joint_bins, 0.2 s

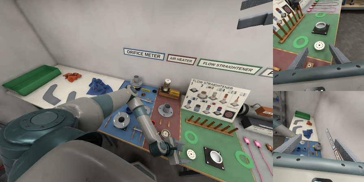R joints 99 41 -58 96 -54 62 -34, 595 -45 738, 11 92 -37, 97 -2 23, 128. L joints 60 12 -121 120 -11 -64 -94, 400 -158 78, 46 -66 -59, -83 -56 0, 82. Torso joints 892. Base. Camera 125 41 768, 59 37 -71, 53 -85 0

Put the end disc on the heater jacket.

128 128 128 128 128 128 128 255 127 128 128 126 127 129 128 163 128 128 128 128
